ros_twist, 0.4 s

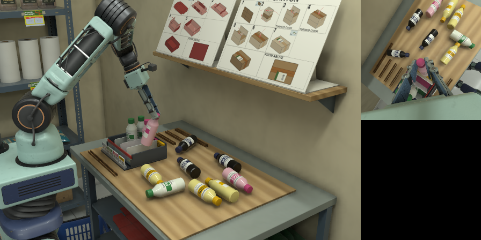R 501 126 229, 32 -26 -91, -67 -74 -2, 25. Base. Camera -231 -1136 726, 53 78 -34, 83 -56 -1

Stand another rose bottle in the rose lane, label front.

twist: {linear: {x: -0.078, y: 0.167, z: 0.012}, angular: {x: -0.33, y: -0.66, z: 1.40}}
gripper: {position: 0.000}
cmd_vel: {linear: {x: 0.000, y: 0.000}, angular: {z: 0.000}}
